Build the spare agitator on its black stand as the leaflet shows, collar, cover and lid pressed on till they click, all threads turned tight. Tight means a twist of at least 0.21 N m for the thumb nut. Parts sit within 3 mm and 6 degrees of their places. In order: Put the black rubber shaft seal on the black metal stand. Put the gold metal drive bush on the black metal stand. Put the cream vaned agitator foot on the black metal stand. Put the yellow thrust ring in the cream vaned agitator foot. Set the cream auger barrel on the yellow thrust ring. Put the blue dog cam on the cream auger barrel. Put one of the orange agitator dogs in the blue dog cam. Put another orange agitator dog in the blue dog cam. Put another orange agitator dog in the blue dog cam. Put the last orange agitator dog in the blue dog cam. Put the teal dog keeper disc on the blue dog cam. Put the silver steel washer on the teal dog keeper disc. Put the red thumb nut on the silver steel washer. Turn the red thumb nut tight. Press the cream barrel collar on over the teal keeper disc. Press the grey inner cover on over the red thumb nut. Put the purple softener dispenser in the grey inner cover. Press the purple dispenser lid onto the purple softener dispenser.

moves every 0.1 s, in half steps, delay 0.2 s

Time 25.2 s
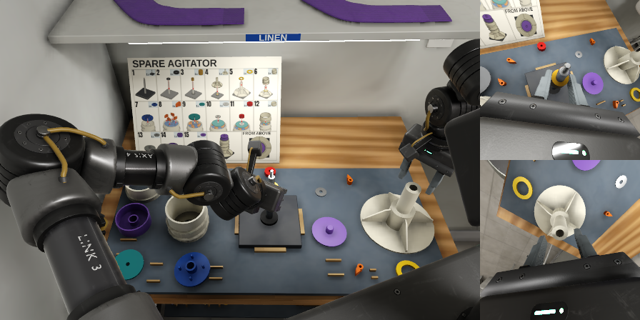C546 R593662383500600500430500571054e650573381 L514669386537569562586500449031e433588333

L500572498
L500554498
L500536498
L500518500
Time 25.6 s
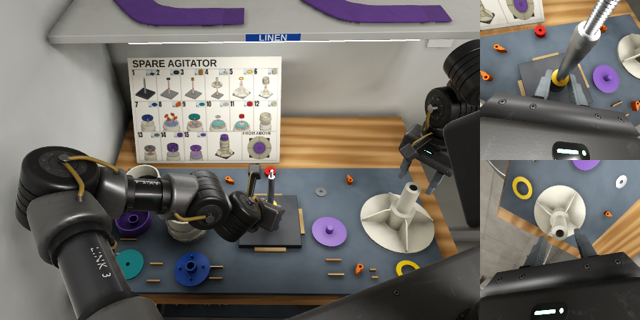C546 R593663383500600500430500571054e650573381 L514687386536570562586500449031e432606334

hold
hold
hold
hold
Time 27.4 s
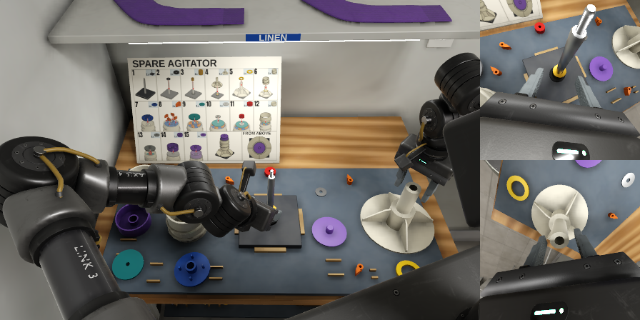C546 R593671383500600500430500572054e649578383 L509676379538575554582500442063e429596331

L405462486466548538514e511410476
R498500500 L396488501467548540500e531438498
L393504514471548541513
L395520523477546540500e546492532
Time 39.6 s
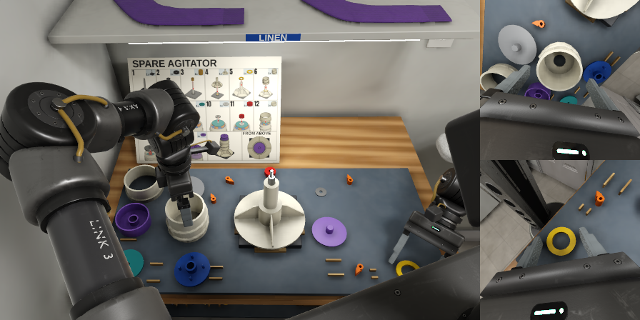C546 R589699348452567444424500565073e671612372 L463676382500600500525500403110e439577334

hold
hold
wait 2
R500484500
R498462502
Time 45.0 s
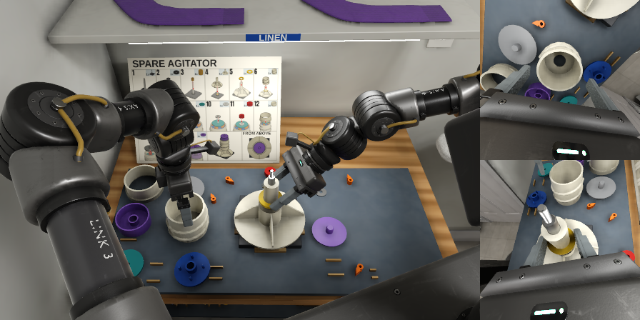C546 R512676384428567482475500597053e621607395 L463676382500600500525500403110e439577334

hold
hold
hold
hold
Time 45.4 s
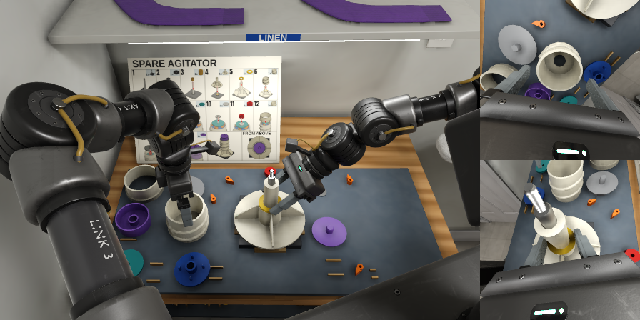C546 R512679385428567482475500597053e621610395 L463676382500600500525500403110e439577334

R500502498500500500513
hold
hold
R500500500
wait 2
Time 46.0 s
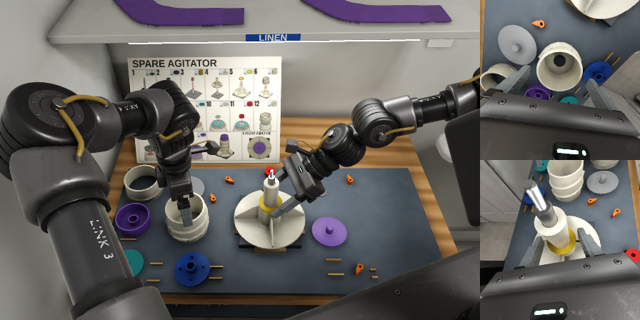C546 R512679384428567482475500597066e621610395 L463677382500600500525500403110e439577334

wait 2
R510482502 L500516500
R523466505500500498500 L500530500502500500500e493528505
R552456505502500488500 L500536500e491534504
R579464504505500477494 L500530500500500500472
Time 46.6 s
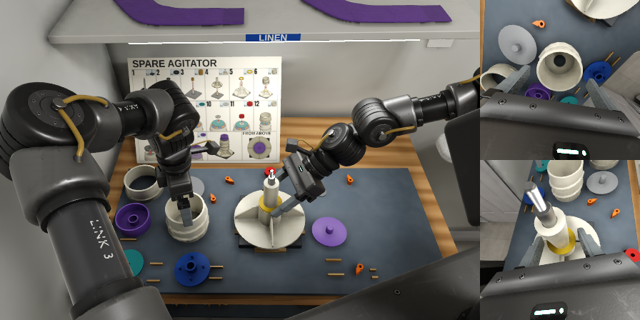C546 R513678385428567482475500597066e622609395 L463677383500600500525500403110e439577334

R607490516511502459500 L500518500
R621518527514504444494
R620538542516504434500e464422498
R608544551514504431496e438432501
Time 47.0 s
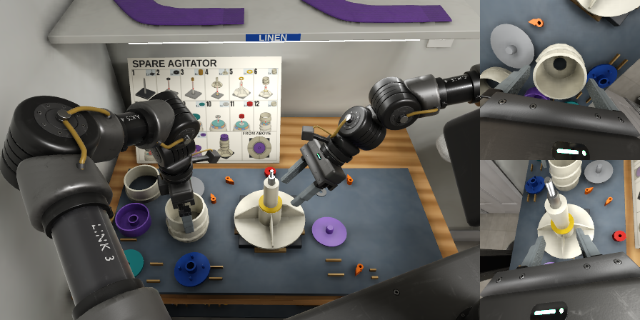C546 R527672386438577485476500597060e629598393 L463683383500600500525500403106e438583335

R601544564515506430500
R596544569514506431496
R590540576514504433500
R586542579513504439500
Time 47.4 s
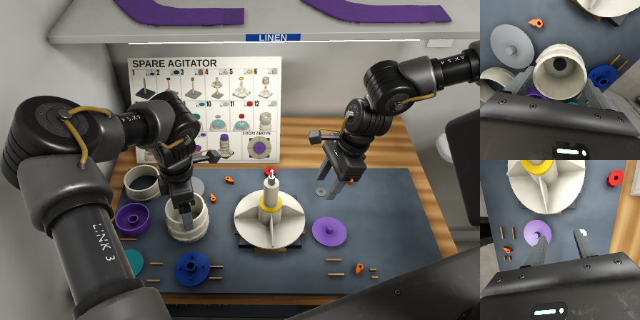C546 R549680396478597495479500598052e620585393 L463683383500600500525500403093e438583335

R570538574510502451500
R554534564507502465500
R535530546504502480500
R522524531504500491500
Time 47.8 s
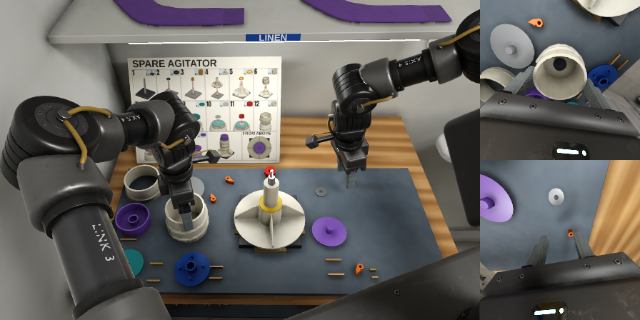C546 R565688411517599503482500598048e602585394 L463683383500600500525500403093e438583335

R511516515
hold
R500500500500500500500
hold
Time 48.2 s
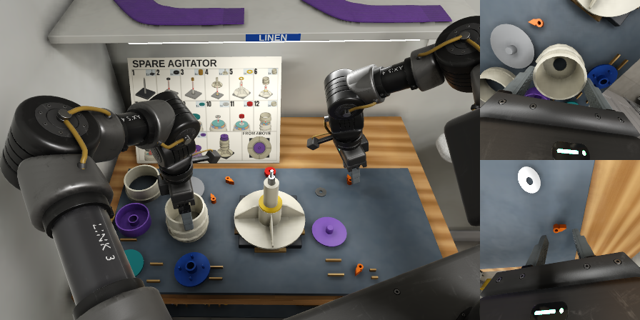C546 R571693418526597504483500598048e598589394 L463683383500600500525500403093e438583335

hold
L500480500
L500456500500498500500
R500500498 L502428500502482500500
L504416499502464500500
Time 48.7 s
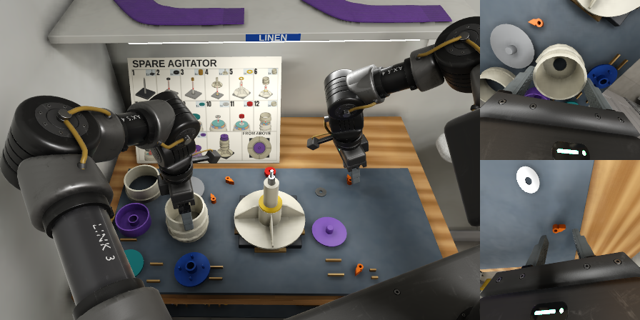C546 R571693418526597504483500598048e597589394 L463683383500600500525500403093e438582335

L506412499500446500500
L508420500500436500500
L510432500500432500500
L512438501500432500500
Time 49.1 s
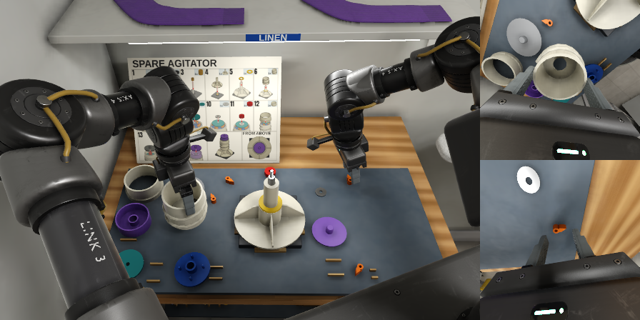C546 R571693417526597504483500598048e598589394 L464667383500600501545501411093e437573332

L514442501498430500500e516466493
L518444502500430500500e524458495
L520448500500430500500e526456493
L523450499500432500500e524460493
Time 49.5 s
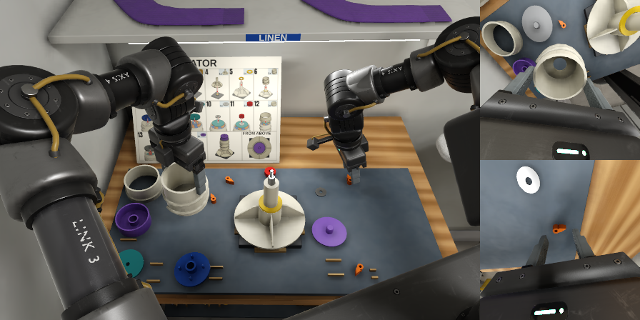C546 R571693418526597504483500598048e598589394 L466653383500600500585500447093e440565330

L523454499500430500500e521468496
L524454501500430500500e526466495
L526458501500430500500e527470498
L530460502500430500500e531468496
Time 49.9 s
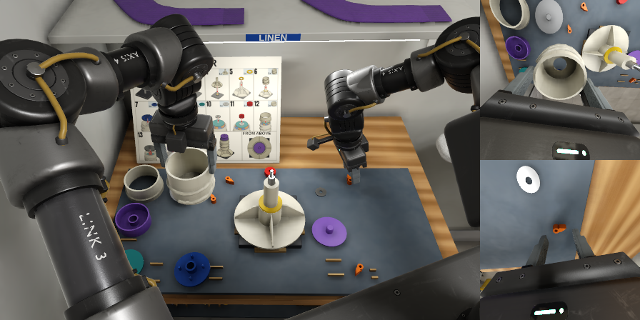C546 R571693418526597504483500598048e598589394 L470644383500600500599500486093e443560329

L533462501500430500500e529474498
L535464501500430500500e531474498
L536466502500430500500e531478500
L538468502500430500500e535474499
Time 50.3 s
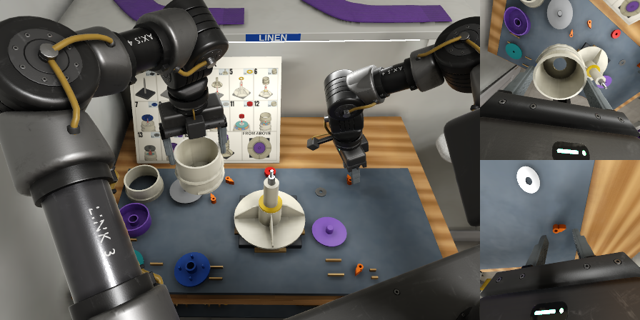C546 R571693418526597504483500598048e598589394 L476637383500600500594500534093e449554328

L543472501500430500500e535478499
L547472502500430500500e536484503
L549476500500432500500e538484504
L551478502500430500500e538488506
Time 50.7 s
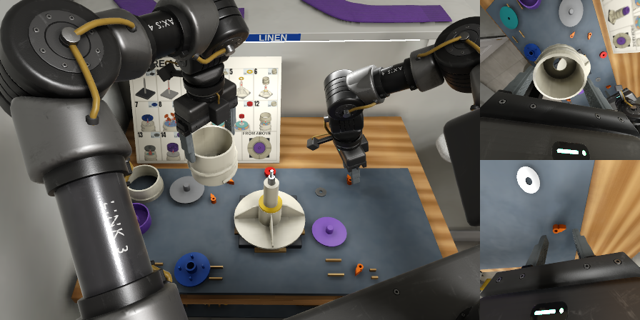C546 R571693418526597504483500598048e598589394 L484630384500600500567500574093e455549328

L555482501500430500500e542488507
R500500500 L559486502500430500500e543494509
L565492503500430500500e545498511
L571500503500430500500e550500513
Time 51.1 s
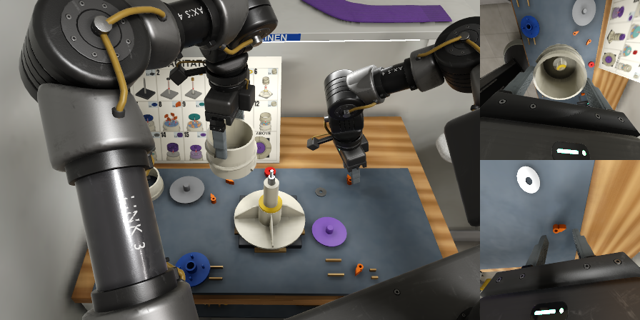C546 R571693418526597504483500598048e598589394 L494626384500600500525500597093e463547329

L575518502500436500500e549512519
L571538503500446500500e539528527
L547562502500468500500
L520572500
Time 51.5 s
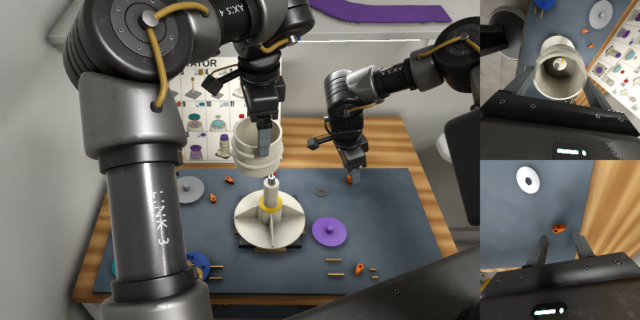C546 R571693418526597504483500598048e597590394 L509627384500600500474500596093e475549333

L502566498500498498500
L498548500
L498526498
hold
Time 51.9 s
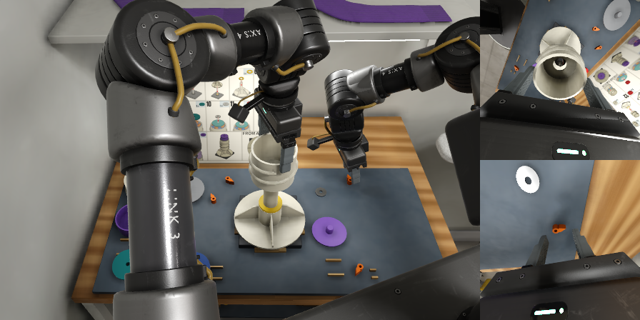C546 R571693418526597504483500598048e598589394 L514639385500600500464500593093e474555338

hold
hold
hold
hold
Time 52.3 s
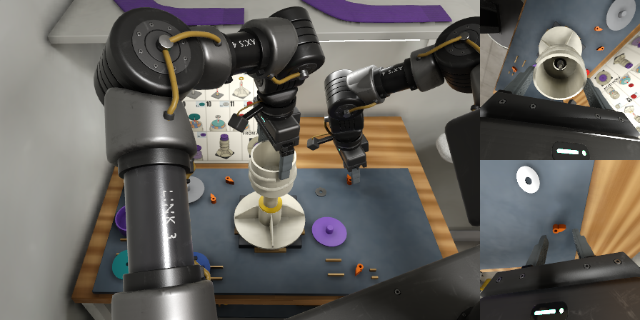C546 R571693418526597504483500598048e597589394 L514643385500600500464500593093e473557339

L500498500
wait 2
L500504500
L500508502502500500500
L500510500
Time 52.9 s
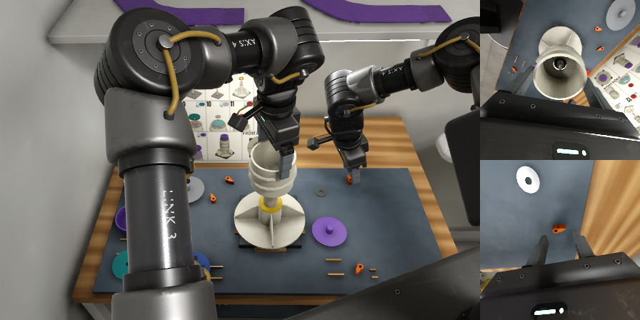C546 R571693418526597504483500598048e597589394 L514643385500600500464500593093e473557339

L500508500
L500512498
L498520500
L498534500
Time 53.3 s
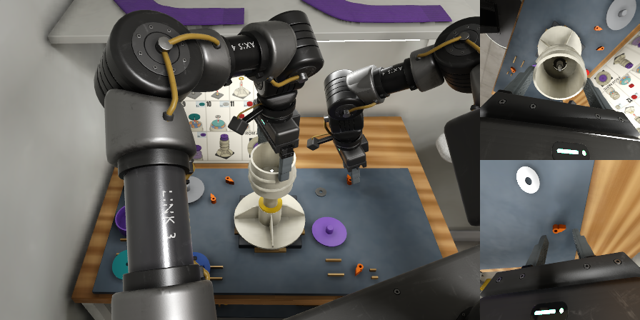C546 R571693418526597504483500598048e597589394 L514645385500600501464499593093e473559340

L500546500
L500558500
L500562498e501536516
L500552500e501528513
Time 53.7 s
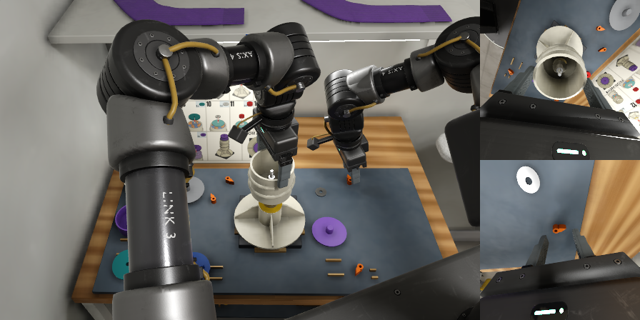C546 R571693418526597504483500598048e597589394 L513651385500600501464499593093e472563341

L500538498
L500518498
hold
hold
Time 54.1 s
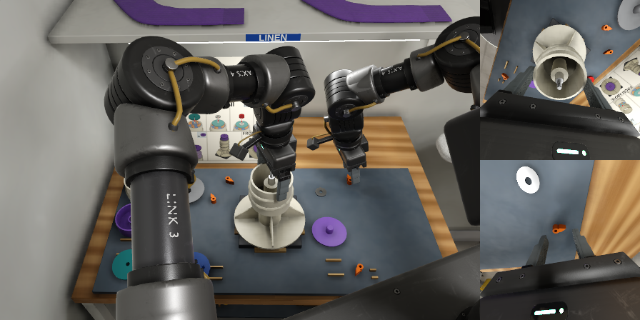C546 R571693418526597504483500598048e597589394 L514662385500600501464500593093e472569344

L500500500
hold
hold
L500500500500500500511
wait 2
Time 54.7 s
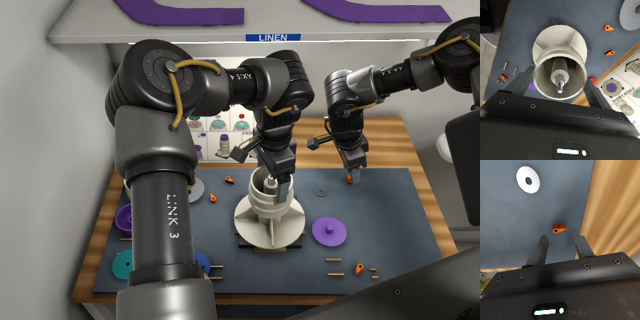C546 R571693418526597504483500598048e597589394 L514662385500600501464500593093e472569344

hold
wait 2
L500480500
L495460497500502500495
L472448480500508502500
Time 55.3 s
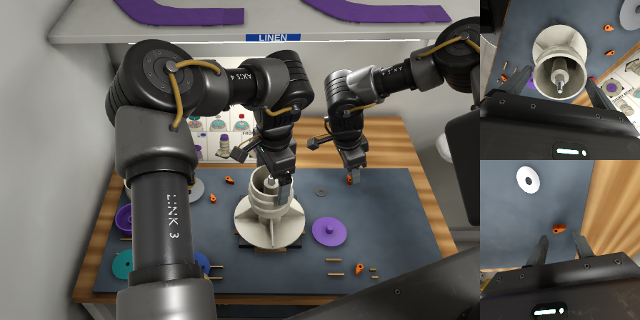C546 R571693418526597504483500598048e597589394 L514662385500600500464500593104e472570344

L445454458501520504483
L417480440500534508500
L399514428502548511485e420474461
L393542424501558513500
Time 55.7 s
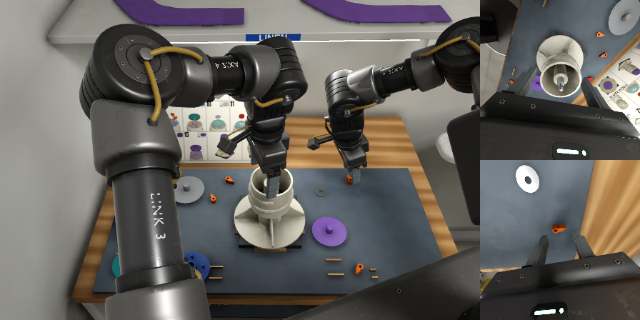C546 R571693418526597504483500598048e597589394 L507653380498600502473498596087e467563340

L395554427503564513485
L402564432505564513500
L407574436507564514489
L418584442508560512500
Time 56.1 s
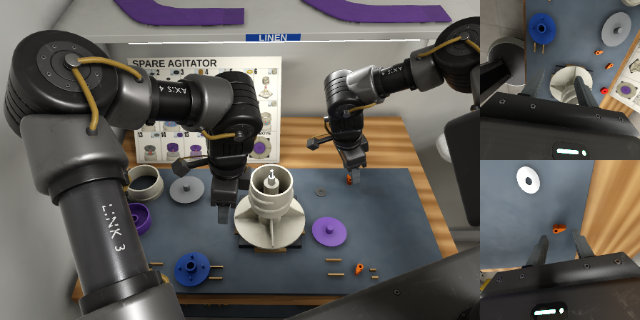C546 R571693418526597504483500598048e597589394 L486661365491599506513495599058e450560333

L432588453507552508496e429578487
L452586467505538505500e442586494
L470578479503526505500
L486562491504514503500e477566503
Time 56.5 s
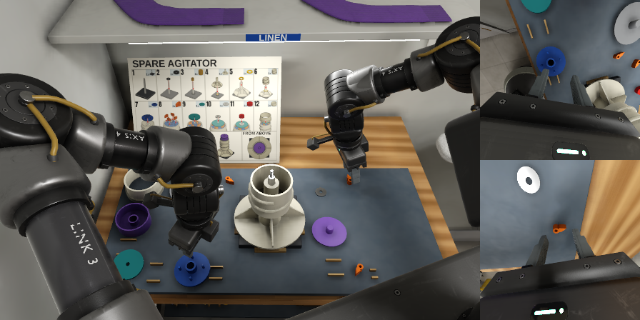C546 R571693418526597504483500598048e598589394 L469680354488598516552492585044e432575329

L495544497e478560499
L498522498e488540499
L498508498
hold
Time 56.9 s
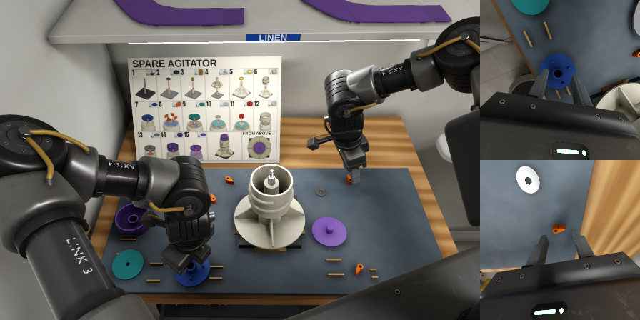C546 R571693418526597504483500598048e598589394 L467690353488598518558492581044e428586329

hold
hold
L500514502
L502530502
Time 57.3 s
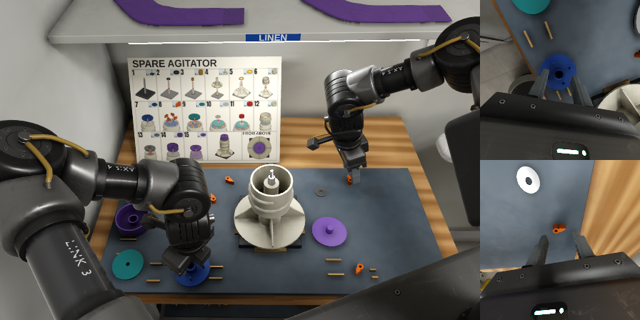C546 R571693418526597504483500598048e597589394 L467690353488598518558492581044e428587329

L502536500
L502530502
L500518500
hold
